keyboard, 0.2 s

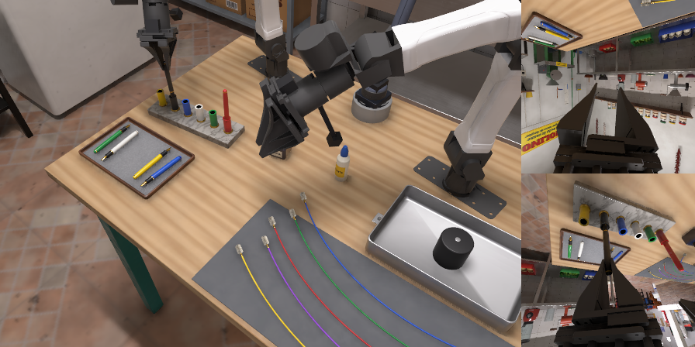R -252 611 902, -2 90 -43, 100 1 -3, 10. L -13 566 568, -85 48 -23, 17 -16 -97, 36. Camera 766, -3 75 66, 100 3 0

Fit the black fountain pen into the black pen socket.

R> f4 x5 L> x1
